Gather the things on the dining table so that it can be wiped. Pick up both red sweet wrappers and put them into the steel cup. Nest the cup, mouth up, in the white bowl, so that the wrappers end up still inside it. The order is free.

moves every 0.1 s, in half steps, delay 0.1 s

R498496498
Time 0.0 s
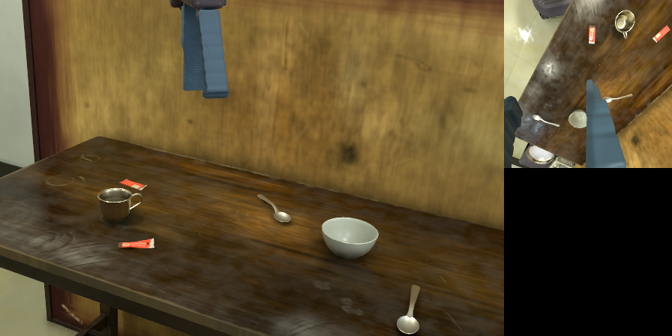C522 R479568510500600500465500594116e435464480

R496502504502506498500
R492512514504516496497
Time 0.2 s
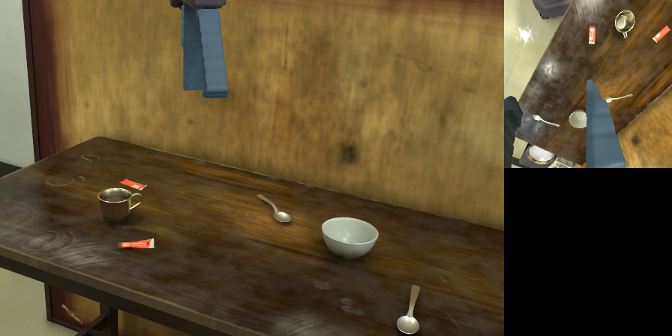C522 R479568510500600500466500594116e435464480

R486524530506530492500
R478536544510546488496
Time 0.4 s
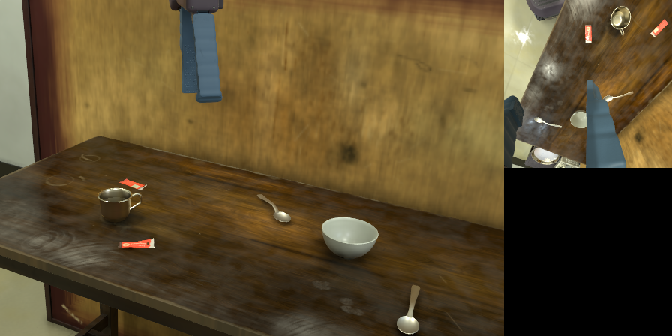C522 R478570512502600502471499596114e434464480

R472544554516556488500
R470546558520562486500
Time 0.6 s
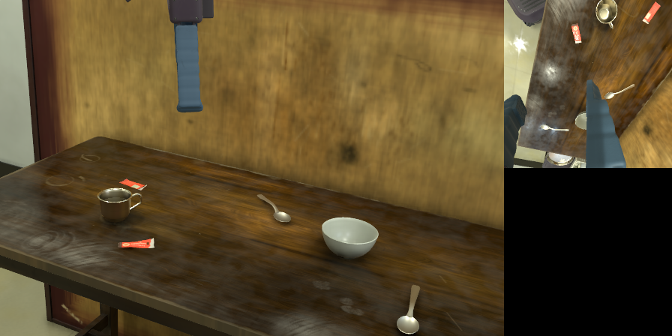C522 R475576518507600506493495600110e430466484

R472548558520564488500
R472548560524564488495
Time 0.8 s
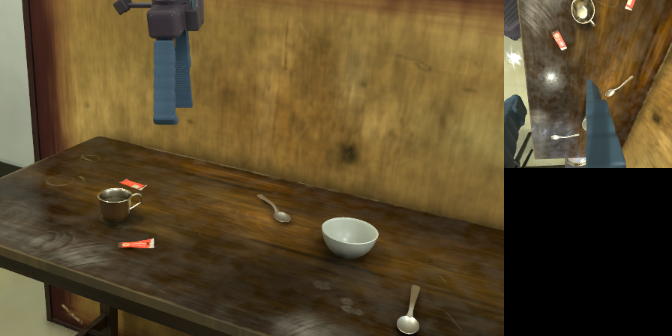C522 R472581525513599511516487598110e424468487

R472552558526562490500
R474546554528560492500
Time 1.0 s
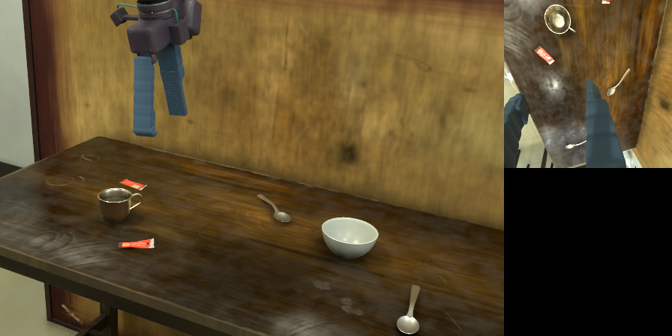C522 R469587532519597516539477589105e418472492

R474548554530560494500
R474548556532560496496
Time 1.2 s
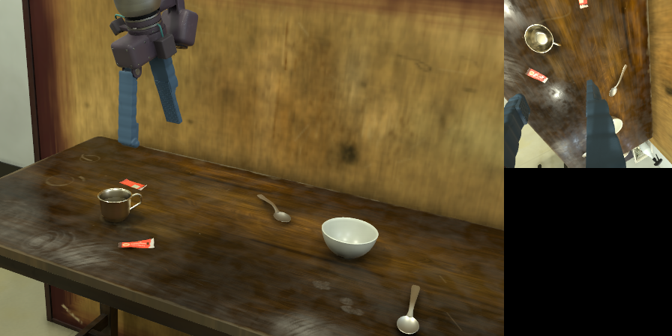C522 R466593538525594522558468575105e413476496

R474548554534558496500
R476544554536556498497
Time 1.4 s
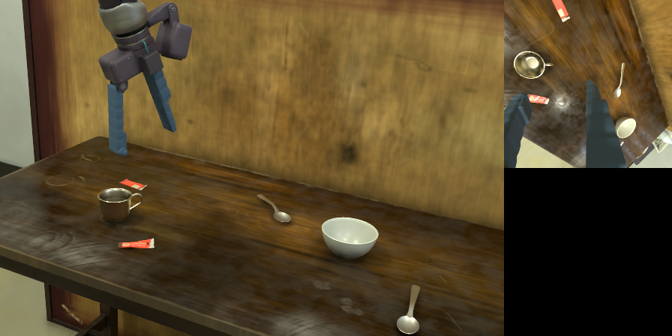C522 R463599545530591527573460555101e409480500

R476542544534552500500
R478542538532546502500
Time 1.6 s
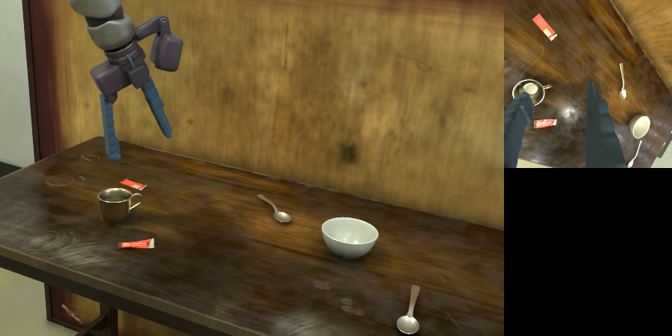C522 R460605550535588532583455533098e407485503

R478536534530540502500e522538510
R480538532532540504500e522548508
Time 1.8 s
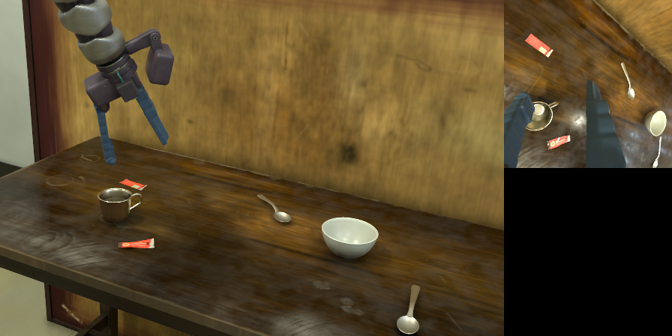C522 R459609554540585536587453513098e408489506

R480538534534540504500e516556510
R480542536538542506495e510566514
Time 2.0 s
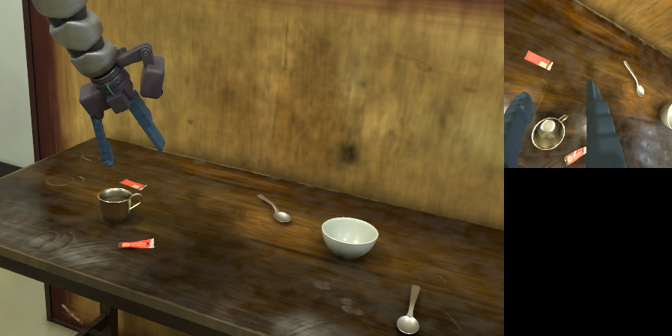C522 R457614558543581539589455494098e410494506

R480542540542544508500
R478544542546544510496
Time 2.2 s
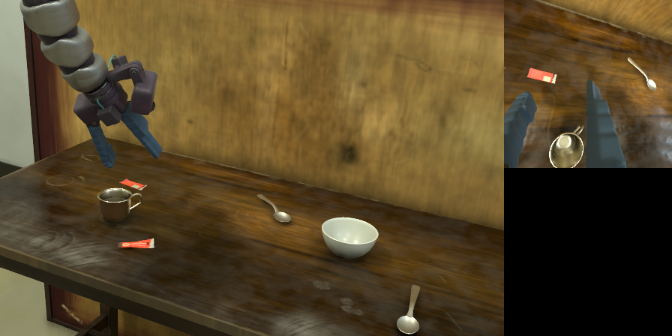C522 R455619562547577543588461473093e411501508

R478544542548542512500
R482536534544536510500e480576522
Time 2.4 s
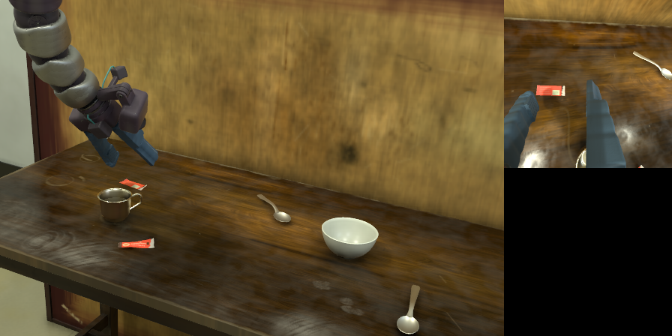C522 R452625567551572547583472452091e413510509

R486528520532526506500e474554524
R488514512518512504500
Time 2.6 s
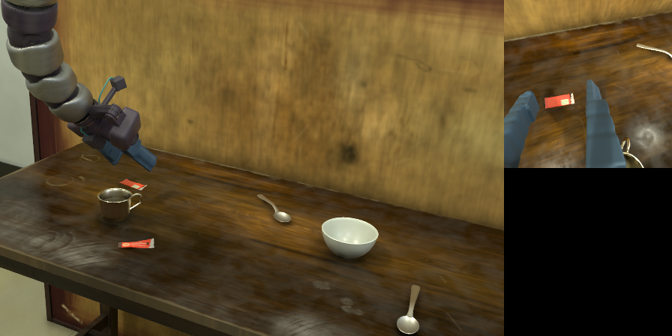C522 R451629570554567550577483439091e411518510

R496502502508504502500
hold
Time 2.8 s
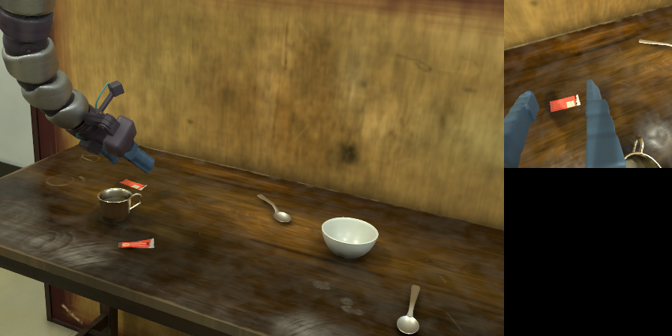C522 R450630571555565551575488435091e409522511

R498498498
hold
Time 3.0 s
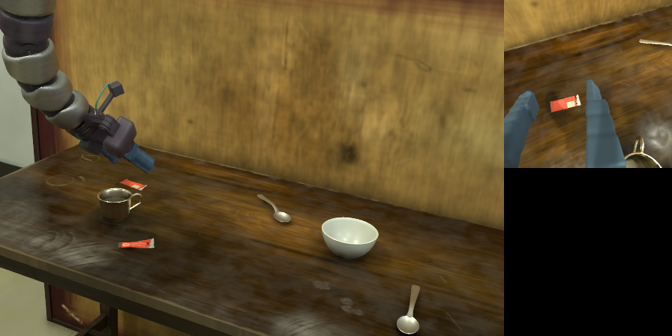C522 R450630571555565552575488435091e409523511

R498498498
hold
R498496496
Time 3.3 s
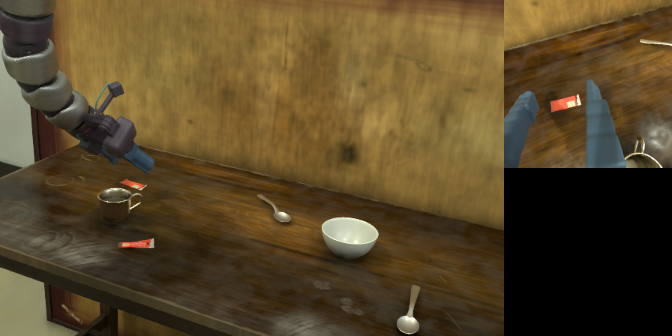C522 R450630571555565552575488435091e409523511

R496494496
hold
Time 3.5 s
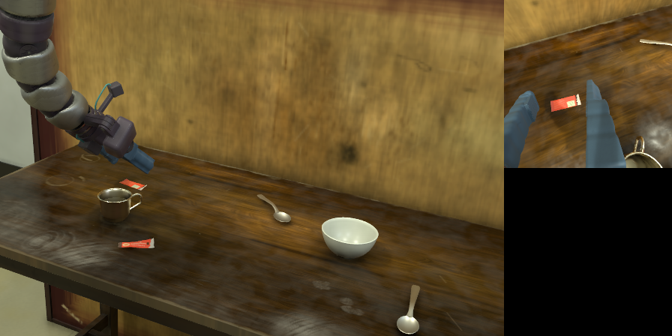C522 R450630571555565552575488435091e409523511

hold
hold
R498498500500500500460
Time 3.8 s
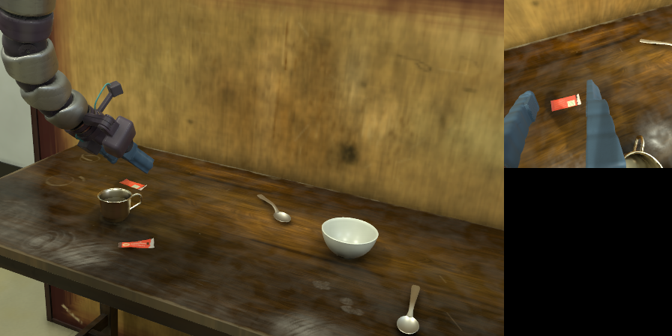C522 R450630571555565552575488435091e409522511

R496502502502500500460
R496504504502500500460
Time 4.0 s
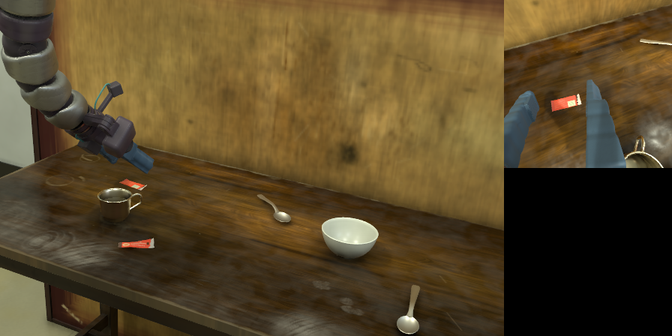C522 R449630572555565552575488435091e409523511

R496504504
R494502504
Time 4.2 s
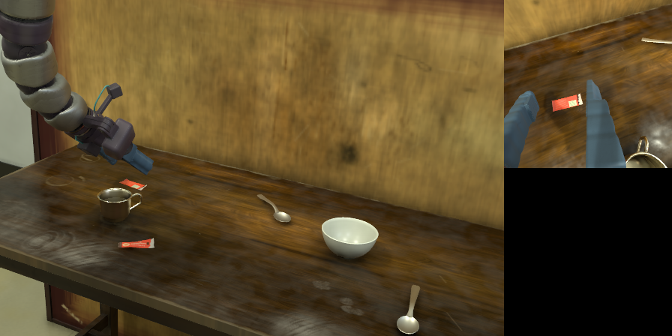C522 R449631572555565552575489435091e409524512

R494502506
R496502506500498500460
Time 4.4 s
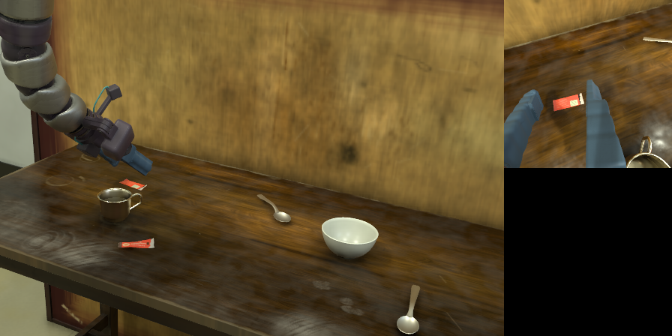C522 R448632573555565552575488435076e408524512

R496502506500498500470
R496502506502500500500
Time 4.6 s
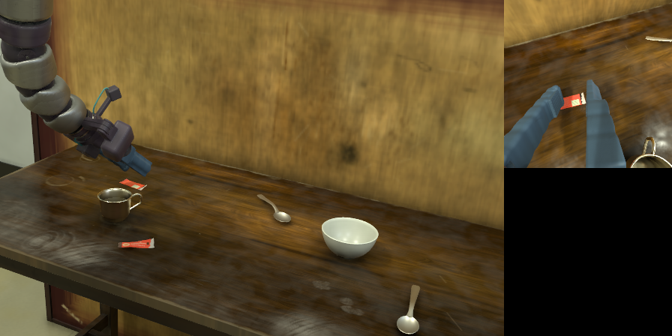C522 R448633574555565552576488436036e407525513

R496502506
R496502506
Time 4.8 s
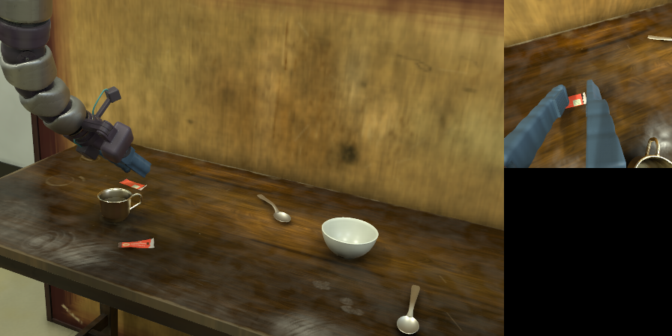C522 R448634574554565553576489436036e406526514

R494502506
R494502506500498500500
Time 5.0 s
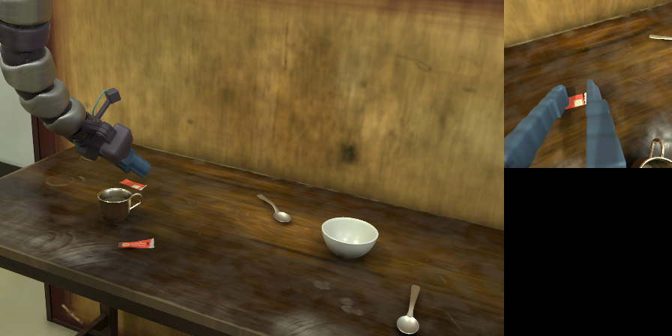C522 R447635575554565553576489436036e406527515

R496502504
R498504502
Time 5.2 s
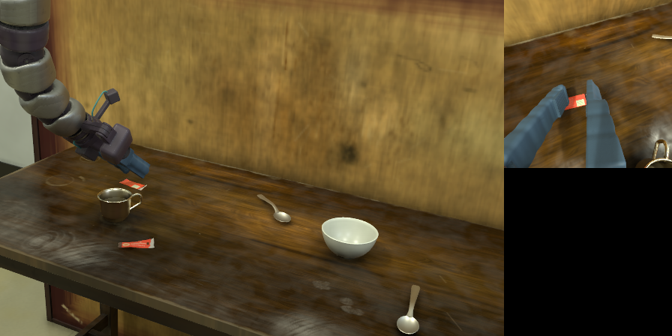C522 R447635576554565553576489436036e405527515

R498508502
R500508500
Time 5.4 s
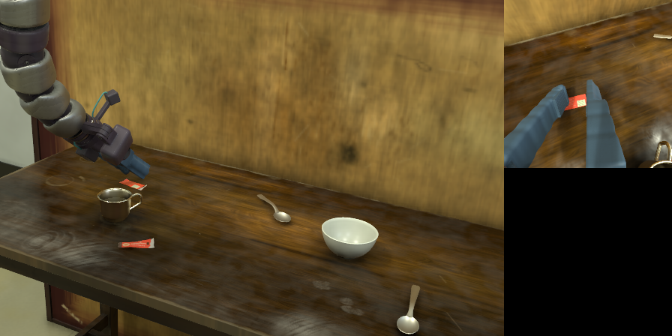C522 R446636577554565553576489436036e404528516

R500508500
R500508500
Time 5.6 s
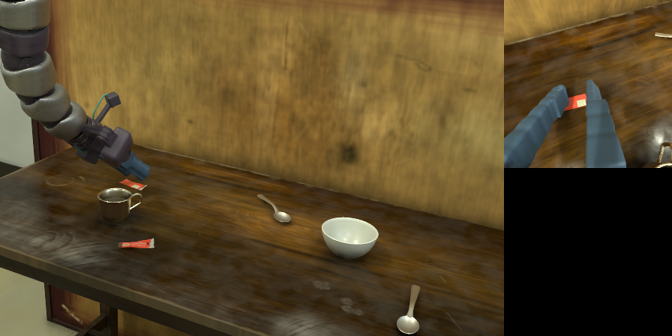C522 R447637577554565553576489436036e404529517

R500506500
R500504502
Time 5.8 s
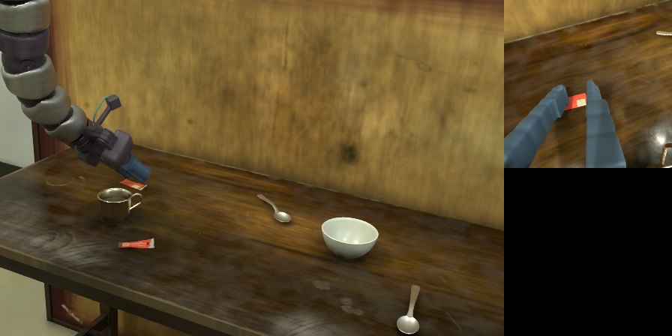C522 R447639577554565553576489436036e404531517

R500506502502500500500
R500506502
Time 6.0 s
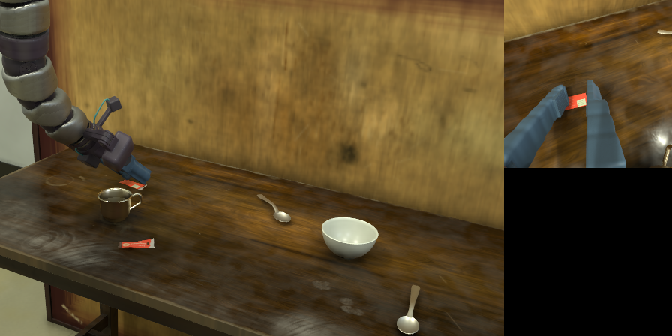C522 R447640578554565553576489436036e403532518

R502504502
R502504502
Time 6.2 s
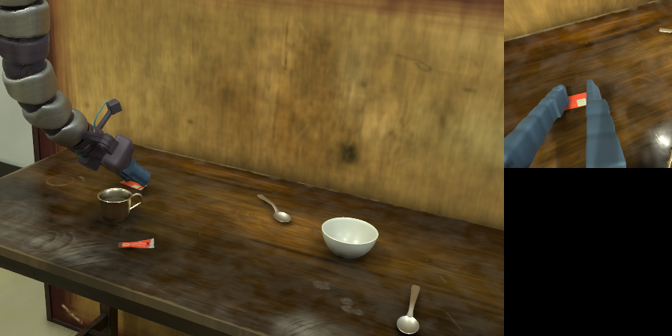C522 R447641578554565554576489436036e403533518

R502506502
R500508500
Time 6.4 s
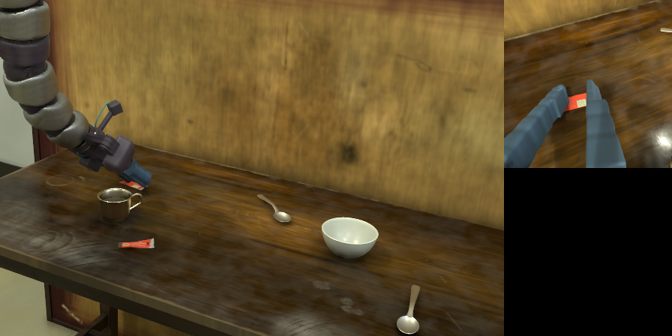C522 R447642579554565554576489436036e403534518

R498510498
R498496496
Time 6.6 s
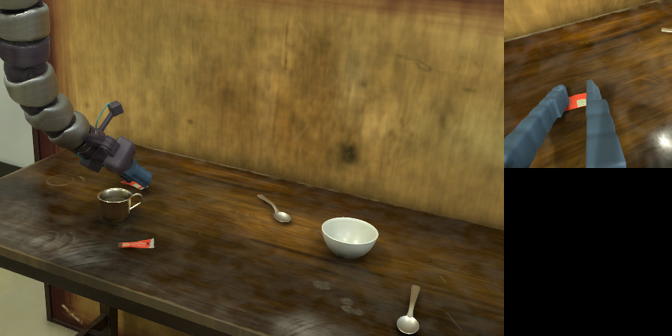C522 R448642579554565554576490436036e402535519

hold
hold
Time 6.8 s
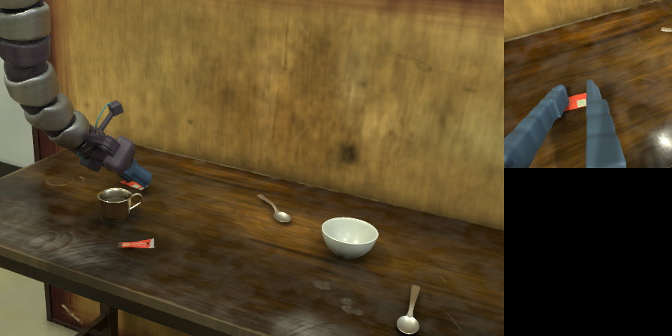C522 R448642579554565554576490436036e403534518

hold
hold
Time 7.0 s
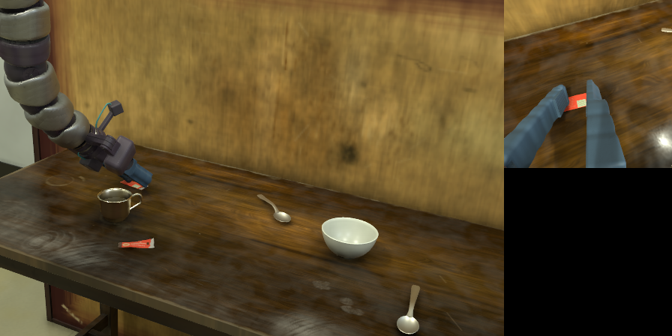C522 R447642579554565554576490436036e403534519

hold
R498502496
R498506496500500500492
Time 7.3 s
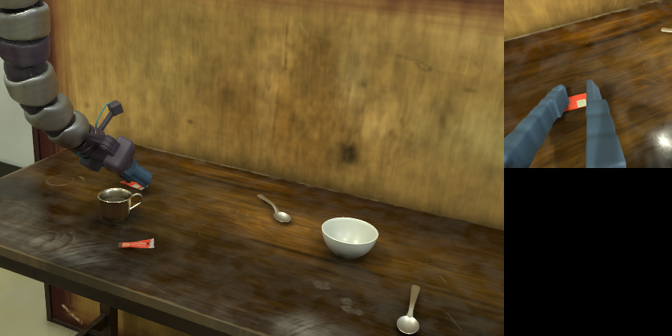C522 R447642579554565554576490436036e403534519

R498506496498498498500
R498506496494494496490
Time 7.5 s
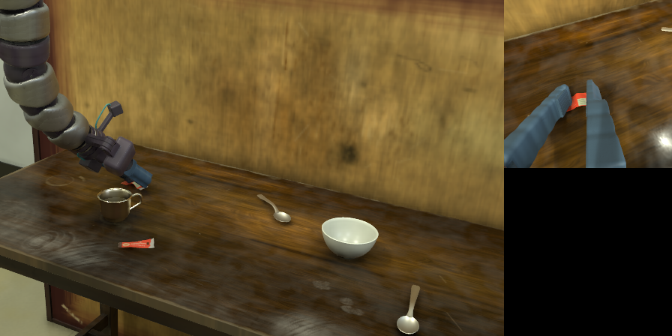C522 R447642579554565554576490436028e403535519

R498506496492492494500
R496506496490490492493
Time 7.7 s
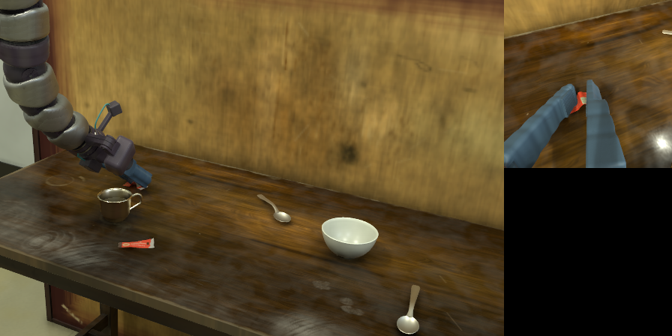C522 R447642579554565554578487439020e402535519

R496506496488488490500
R496506498486484488495
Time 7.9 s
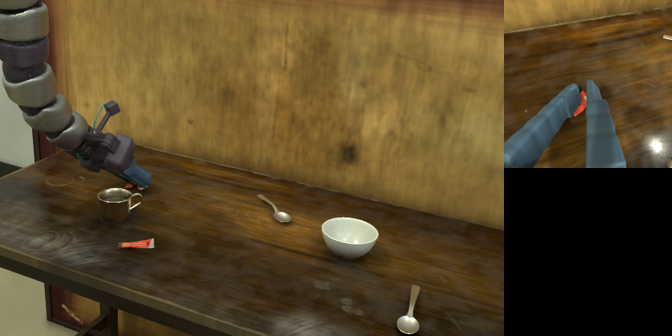C522 R447642579554564554579483441013e402535519

R496506498482480486500
R496506498480478484494
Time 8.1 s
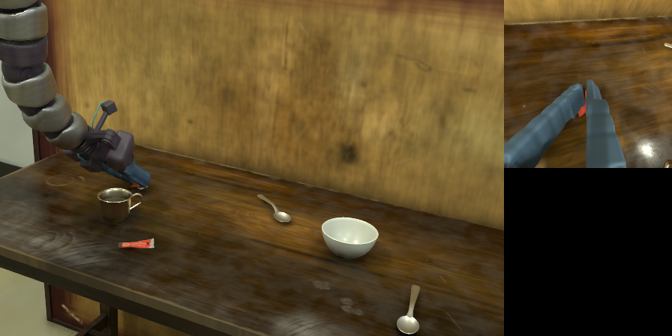C522 R447643579554564554582474449006e401535520

R496506498480476482500
R496506498482478484500
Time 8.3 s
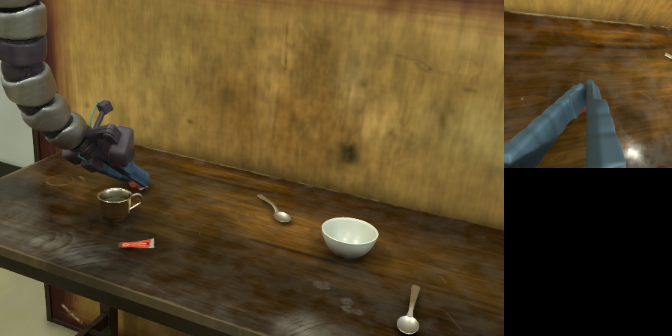C522 R446643580554564554584465458001e400535521

R498506496488488490500
R498500496
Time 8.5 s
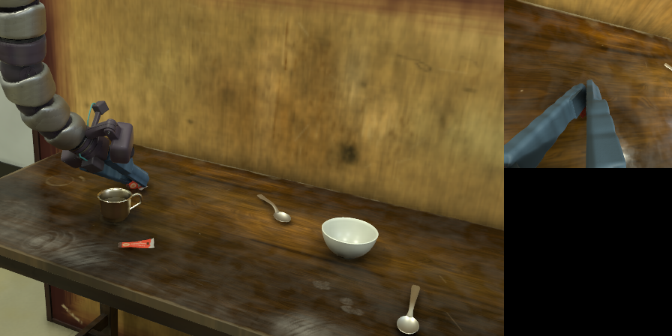C522 R446643580554564554584457466001e400535522

R500474496
R500448496
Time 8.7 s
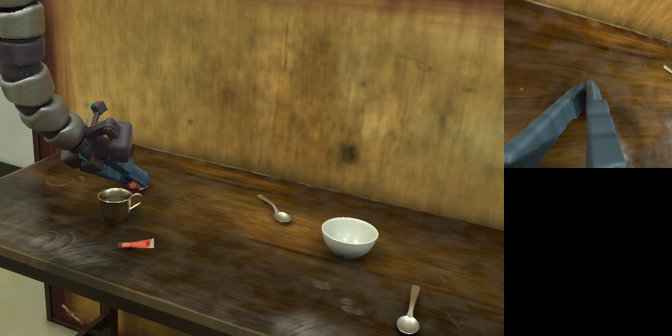C522 R445643579554565554584456467001e399535522

R500454500
R500480500
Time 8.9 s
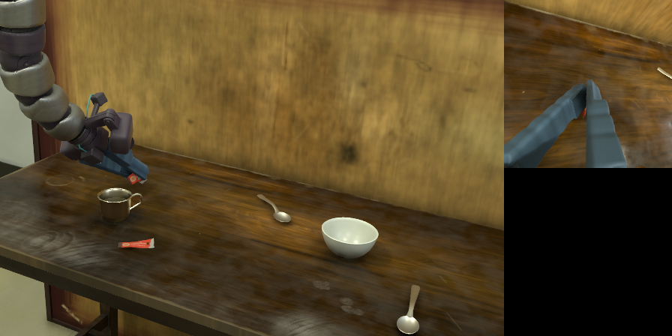C522 R446637579554565554584457467001e400530521

hold
hold
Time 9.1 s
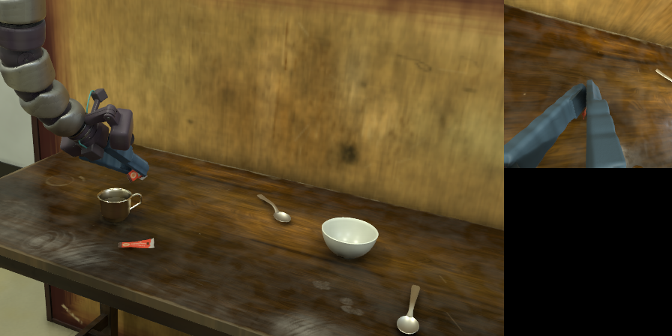C522 R446636579554565554584457467001e401528521

R498494498500498500500
hold
R500492498
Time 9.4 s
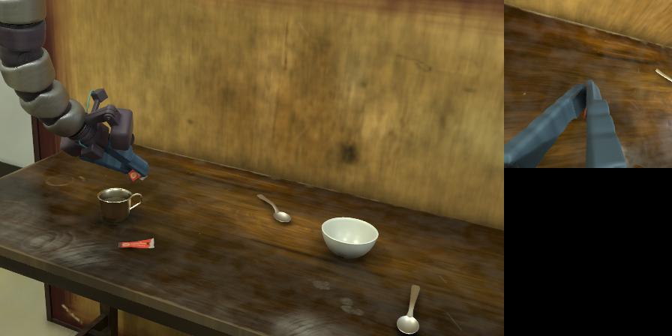C522 R446636579554565554584457467001e401528521

R498482498e498488502
R498468498e498472502
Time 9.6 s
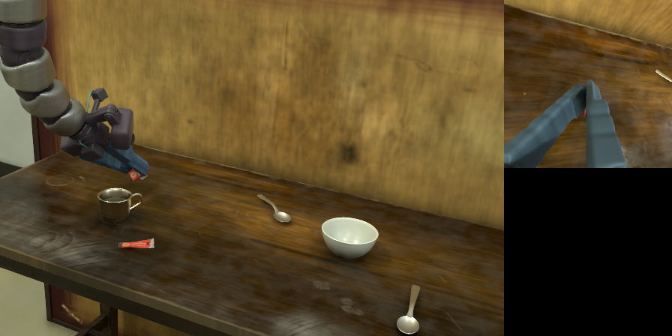C522 R446636579554565554584457468001e401528520

R498456498e498462504
R500446498e498450500
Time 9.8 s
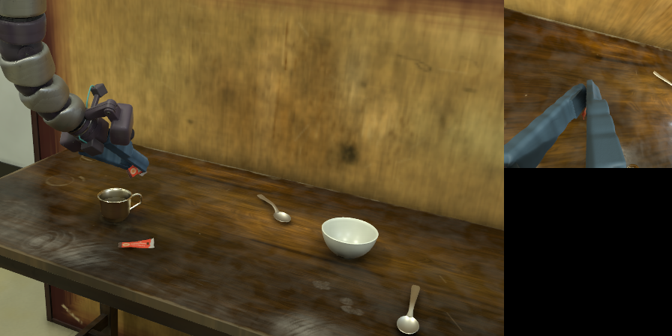C522 R446632580554565554584457468001e401524520

R500438498e500444498
R500442498e500448500
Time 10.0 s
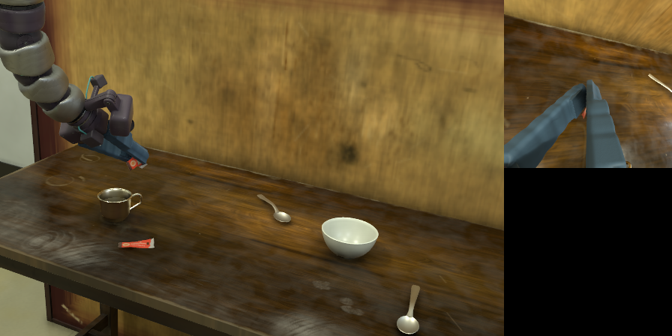C522 R446627579554565554584457468001e401519520

R500452498e498456502
R498454498e498458502
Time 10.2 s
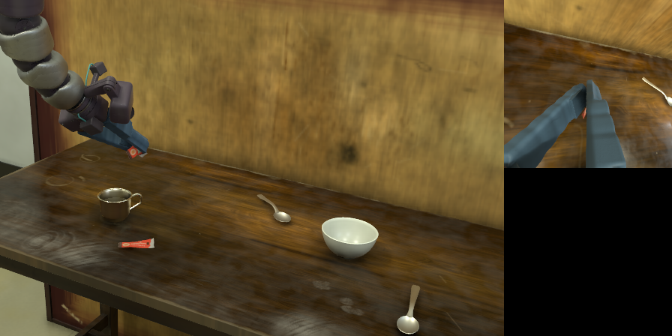C522 R446620579554565554584457468001e401513520

R498452498e498456502
R498454498e498458502
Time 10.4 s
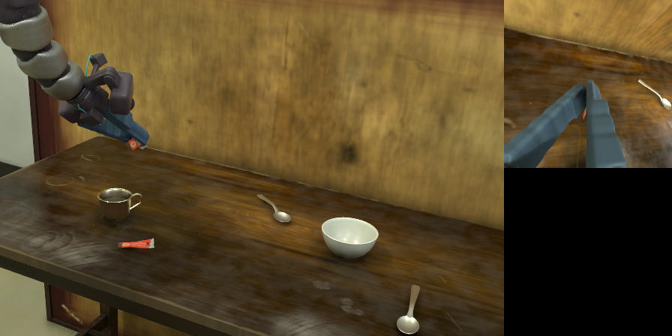C522 R446616579554565554584457468001e401508520

R500464498e498468504
R500476498
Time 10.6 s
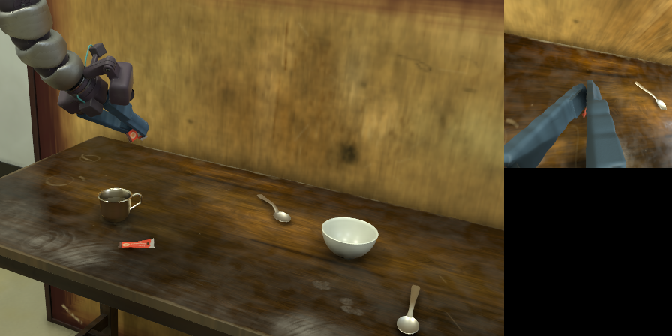C522 R446611579554565554584457468001e401503520

hold
hold
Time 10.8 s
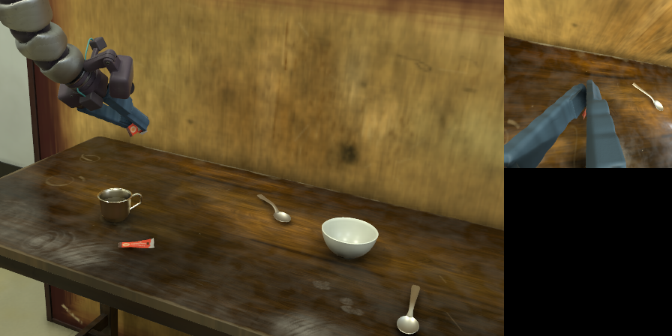C522 R446609580554565554584457468001e401501520

R498494498
hold
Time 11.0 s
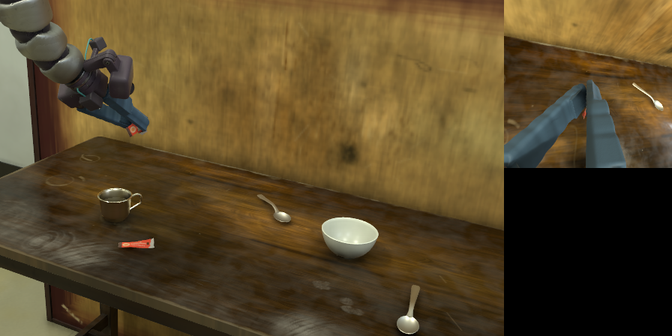C522 R446609579554565554584457468001e401501520

hold
R492496482504506504500
R484496464508512510500
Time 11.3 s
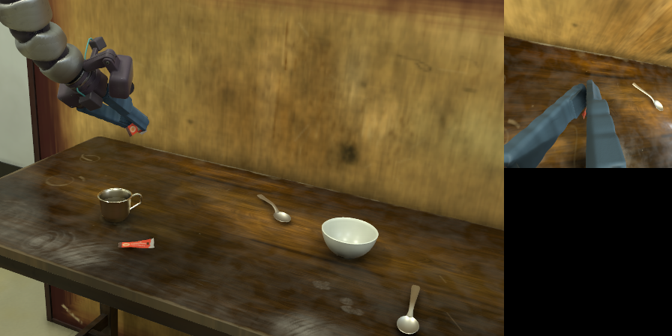C522 R446609580554565554584457468001e401500520

R474498440514518518500
R469502422518526524500
